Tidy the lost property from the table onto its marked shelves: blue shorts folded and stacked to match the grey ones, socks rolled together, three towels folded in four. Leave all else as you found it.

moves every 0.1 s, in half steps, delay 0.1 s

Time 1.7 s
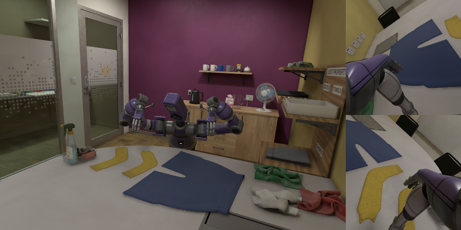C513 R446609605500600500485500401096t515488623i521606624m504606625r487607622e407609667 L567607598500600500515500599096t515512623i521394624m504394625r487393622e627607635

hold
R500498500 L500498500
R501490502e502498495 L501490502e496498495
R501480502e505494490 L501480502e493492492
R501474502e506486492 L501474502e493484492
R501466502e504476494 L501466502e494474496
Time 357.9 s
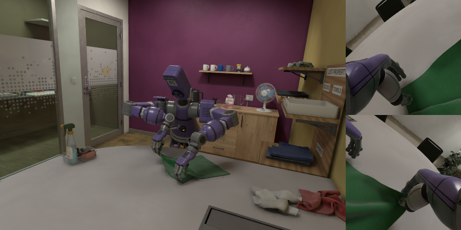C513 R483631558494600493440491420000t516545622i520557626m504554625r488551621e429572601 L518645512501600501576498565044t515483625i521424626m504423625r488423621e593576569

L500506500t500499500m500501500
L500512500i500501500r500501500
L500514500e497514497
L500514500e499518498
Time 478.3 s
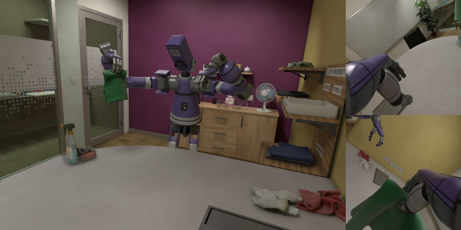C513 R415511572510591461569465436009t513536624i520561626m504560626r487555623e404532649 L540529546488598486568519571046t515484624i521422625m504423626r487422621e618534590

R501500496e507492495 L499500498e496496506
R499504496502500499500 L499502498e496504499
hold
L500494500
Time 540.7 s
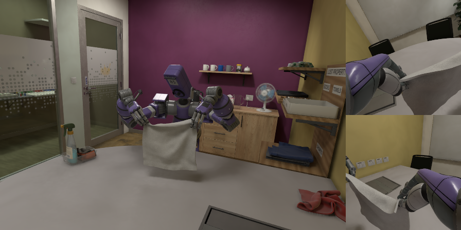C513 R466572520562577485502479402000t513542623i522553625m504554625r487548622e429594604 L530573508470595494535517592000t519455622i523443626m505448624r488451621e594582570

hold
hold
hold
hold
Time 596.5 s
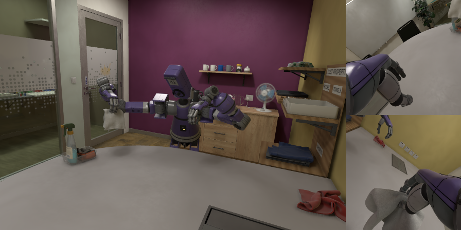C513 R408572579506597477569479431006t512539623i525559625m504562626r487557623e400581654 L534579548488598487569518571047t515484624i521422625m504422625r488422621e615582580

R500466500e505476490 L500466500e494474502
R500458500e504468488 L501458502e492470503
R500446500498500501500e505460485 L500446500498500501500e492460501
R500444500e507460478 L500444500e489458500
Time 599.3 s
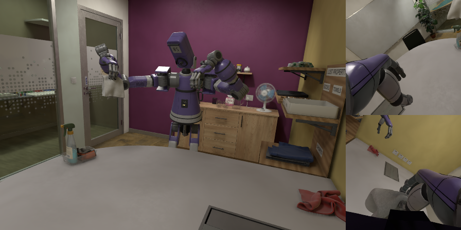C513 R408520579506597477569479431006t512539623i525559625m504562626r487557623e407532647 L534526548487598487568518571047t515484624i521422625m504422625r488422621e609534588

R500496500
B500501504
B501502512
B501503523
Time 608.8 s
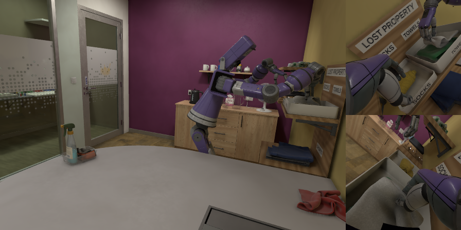C513 R725541593514599501539494592001t523542623i518561626m504555624r487552622e651534569 L719526670513598487430518569047t515484624i521422625m504422625r488422621e679534746

R505516513487500507500
R507514513489500504500
R506514511489500504500t497531483i502475490
R503512509t496524488i502480492m500494497
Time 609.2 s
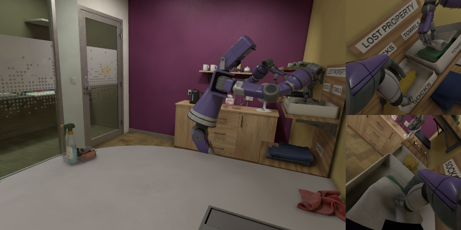C513 R726545595510599492539504592001t524542623i518561626m504555624r487552622e653533571 L719526670513598487430518569047t515484624i521422625m504422625r488422621e679534746

R503510509t495520491i503482494m500496498
R503510508t494515494i503485495m500498499r500501500
R503510508t492502499i502493498m500501501r500505500
R503510508t490494501i501498499m500504501r500507500
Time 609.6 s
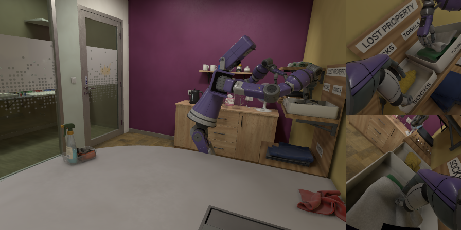C513 R727547597509599489539507592002t525541623i520561626m504555624r487552622e654534572 L719526670513598487430518569047t515484624i521422625m504422625r488422621e679534746

R502508506t490493501m500504501r500506500
R501506504502500499500t490493500i501501499m500506500r500506500
R501502504504500499500t493495499i501500499r500503500
R501500504504500499500t495494499i500504499m500506500r500505500
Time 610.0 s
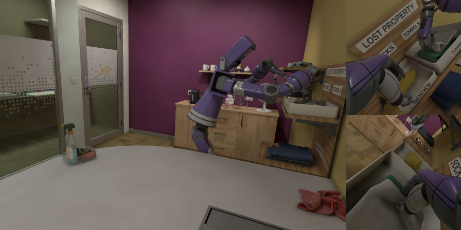C513 R727549598509599489539506592013t516533625i521561625m504561625r487560621e654535573 L719526670513598487430518569047t515484624i521422625m504422625r488422621e679534746

R501500504504500499500t497495500m500502500
R501500504506500498500t499494500i500505500m500502500r500504500
R503500503t501494500i500505501m500503500r500505500
R503500503504500499500t502497500
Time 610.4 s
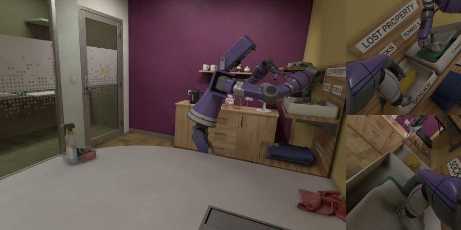C513 R728549599510599493539503592023t511526624i521565625m504565625r487565621e654536573 L719526670513598487430518569047t515484624i521422625m504422625r488422621e679534746

R501500504504500499500t503499500i500503500m500504500r500504500
R501500504506500498500i500502500m500503500r500503500
R501500504t502498500i500503500m500504500r500503500
R501500504503500497500i500503500r500503500
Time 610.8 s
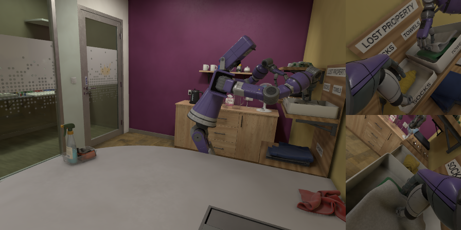C513 R728549600511599496539499592031t514523624i521569625m504570625r487570622e654537573 L719526670513598487430518569047t515484624i521422625m504422625r488422621e679534746

R501500504503500497500t501497500i500503500m500503500r500503500
R501500504504500499500t500497500i500504500m500503500r500504500
R502500506
R502500506t500496500i500504500m500504500r500504500
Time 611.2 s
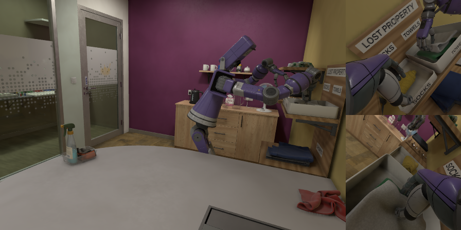C513 R729549601513599498539497592037t515521624i521573625m504573625r487574622e653538573 L719526670513598487430518569047t515484624i521422625m504422625r488422621e679534746

R502500506
R502500506t500495500i500504500m500505500r500504500
R502500506t500497501i500502500m500502500r500502500
R504500505t500495501i500505500m500504500r500505500
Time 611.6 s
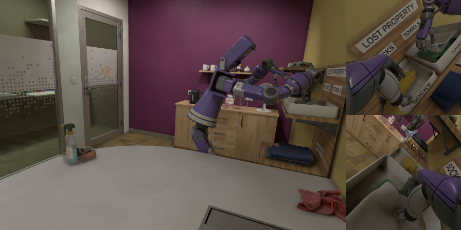C513 R729549602513599498539496592046t515516624i521577625m504578625r487578622e654538573 L719526670513598487430518569047t515484624i521422625m504422625r488422621e679534746

R504500505t500498500i500502500m500502500r500502500
R502500506t500495500i500505500m500505500r500505500
R502500506t500498500i500502500m500502500r500502500
R502500506t500495500i500506500m500505500r500505500
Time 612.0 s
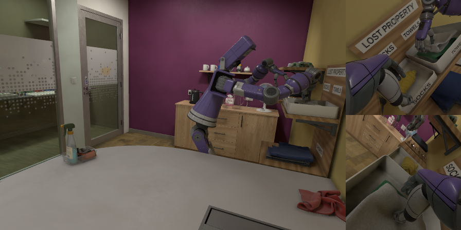C513 R730549603513599498539496592054t515512624i521581625m504582625r487582622e654537574 L719526670513598487430518569047t515484624i521422625m504422625r488422621e679534746

R502500506t500498500i500502500m500502500r500502500
R502500506t501494500i500506500m500506500r500506500
R501500504t501498500i500502500m500502500r500502500
R501500504t500494500i500506500m500506500r500506500
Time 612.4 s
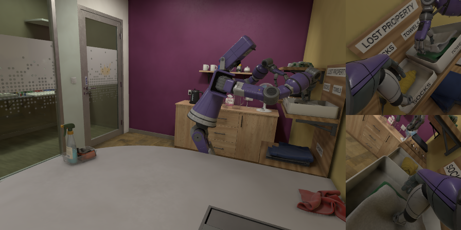C513 R730549604513599498539496592063t515508625i521586625m504586625r487587622e655537575 L719526670513598487430518569047t515484624i521422625m504422625r488422621e679534746

R501500504t500496500
R503500503
hold
R500500500
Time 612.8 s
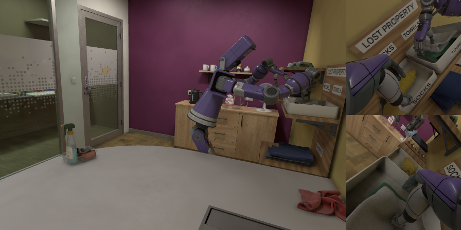C513 R730549605513599498539496592074t515502625i521592625m504592625r487592622e655537575 L719526670513598487430518569047t515484624i521422625m504422625r488422621e679534746

hold
R499496498
R499476498
R499452498502500499500
R499442498
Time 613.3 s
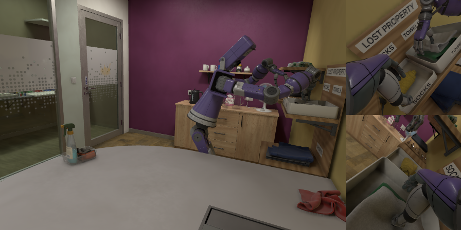C513 R730547605513599498539496592074t515502625i521592625m504592625r487592622e656536575 L719526670513598487430518569047t515484624i521422625m504422625r488422621e679534746

R496442495504500499500t500502500i500498500m500498500r500498500
R487448481503504497500t500504500r500494500
R477454466504506494500t500501500r500498500
R468458456506508494500t500504500i500497500m500498500r500498500
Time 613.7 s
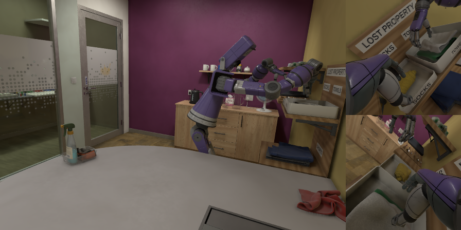C513 R729535603514599500540494591072t515504625i521591625m504591625r487590622e656529575 L719526670513598487430518569047t515484624i521422625m504422625r488422621e679534746

R468460456506508494500t500513500i499492500m500496500r500498500
R468458456506508494500t500503500i500496500m500496500
R469458456505508496500t500507500i500495500m500496500r500497500
R466472453505508496500t500497500i500499500
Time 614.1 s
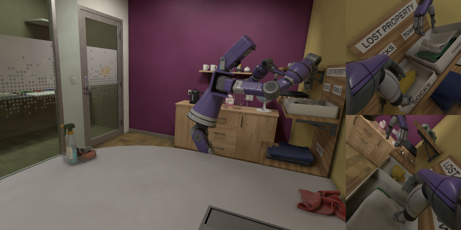C513 R723525594519598504545488588058t515512625i521584625m504587625r487587622e651529568 L718526670513598487430518569047t515484624i521422625m504422625r488422621e679534746

R463486449505508496500t500499500i500498500m500498500r500498500
R462492446503510497500m500498500r500498500e460508459
R462490446503510497500t500501500i500498500m500497500r500497500
R462492448503510497500t500503500m500499500
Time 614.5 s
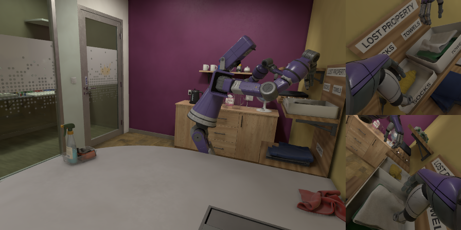C513 R715521584523597505550484585058t515511625i521583625m504584625r487585622e644530560 L719526670513598487430518569047t515484624i521422625m504422625r488422621e679534746

R462492448504510499500t500509499i500495500m500498500r500497500
R462492446504510499500t500501500i500499500m500499500
R466494451503508497500t500507499i500494499m500496499
R476494468t500497500i500501500m500498500
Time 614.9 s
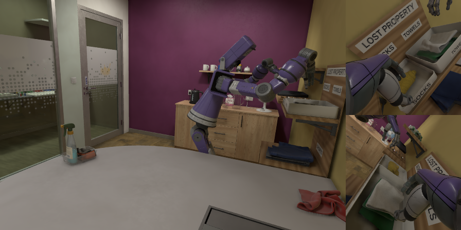C513 R707519572525597506556480580049t515516624i521579625m504582625r487581622e636531554 L719526670513598487430518569047t515484624i521422625m504422625r488422621e679534746

R492498488m500499500
hold
hold
hold
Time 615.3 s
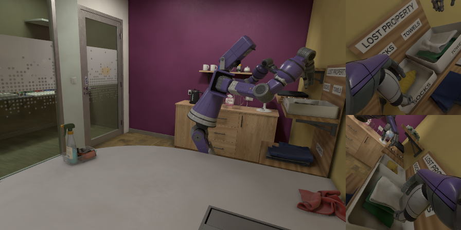C513 R704519568526596506557479579051t515514624i521580625m504580625r487581622e633532552 L719526670513598487430518569047t515484624i521422625m504422625r488422621e679534746

hold
R516504520497496503500t500497500i500503500m500503500r500503500
R531510540496490506500r500502500
R541512549494488506500t500494500i500505500m500506500r500505500
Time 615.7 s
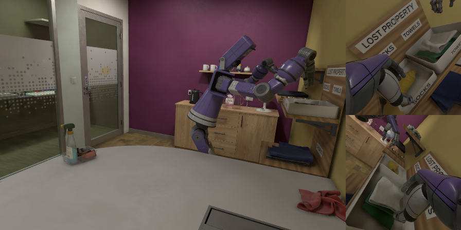C513 R706519571525597506556481581054t515512624i521582625m504581625r487582622e634531553 L718526670513598487430518569047t515484624i521422625m504422625r488422621e679534746

R541510551494488506500t500498500i500502500m500502500r500502500
R538510548494488506500t500494500i500506500m500506500r500506500
R536512547495488504500t500498500i500502500m500502500r500502500
R538512546495488504500t500493500i500506500m500506500r500506500
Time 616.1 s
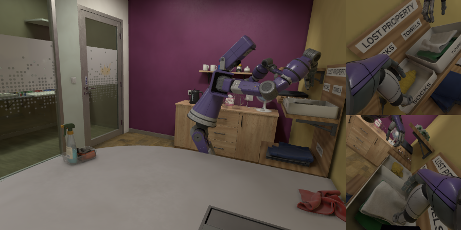C513 R714522581519598503549487586064t515507624i521587626m504587625r487587622e644528560 L719526670513598487430518569047t515484624i521422625m504422625r488422621e679534746

R538514546494490506500t500498500i500502500m500502500r500502500
R533524546490492508500t500496500i500504500m500504500r500504500
R527538539487494507500
R524544538487494507500t500497500i500502500
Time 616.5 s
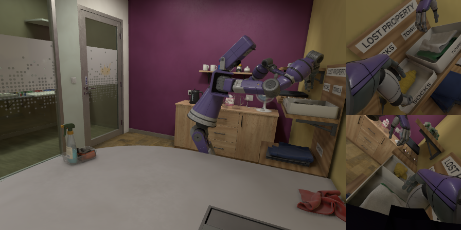C513 R722526591514599499543495590072t515503624i521591626m504591625r487591622e651525568 L719526670513598487430518569047t515484624i521422625m504422625r488422621e679534746

R523544536487496507500i500502500m500502500r500502500
R524544538486496507500i500501500
R523544536487496507500
R514536523492498503500
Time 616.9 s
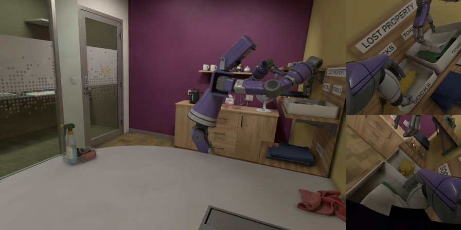C513 R727536598509599489540506591077t515501624i521593626m504593625r487593622e656527574 L719526670513598487430518569047t515484624i521422625m504422625r488422621e679534746

R505530507
R500526500
R499526498500500500500
R500526500
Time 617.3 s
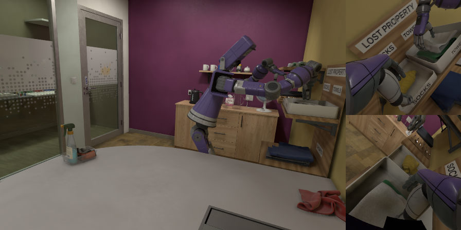C513 R728542600508599487539509592077t515501624i521593626m504593625r487594622e656530576 L718526670513598487430518569047t515484624i521422625m504422625r488422621e679534746

R500526500
R500526500
R500524500
R500514500
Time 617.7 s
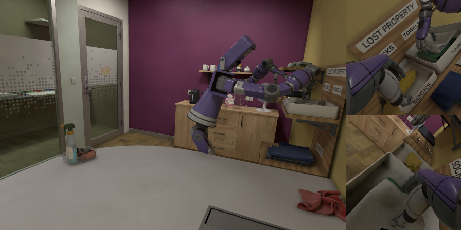C513 R728548600508599487539509592077t515501624i521593626m504593625r487594622e656534575 L719526670513598487430518569047t515484624i521422625m504422625r488422621e679534746

hold
hold
R500502500t500501500i500499500m500498500r500498500
R499504498498500501500t500505500i500498500r500497500
R499504498496500501500t500502500i500499500r500498500
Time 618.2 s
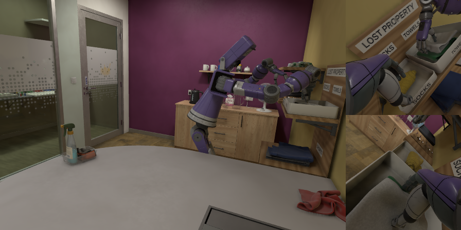C513 R728550600508599487539509592076t515501624i521592626m504592625r487593622e655535575 L719526670513598487430518569047t515484624i521422625m504422625r488422621e679534746

R499502498496500501500t500505500i500498500m500498500r500497500
R500502500t501513500i500493500m500495500r500494500
R500504500498500501500t500503500i500496500r500497500
R499504498496500501500t500504500m500498500r500495500
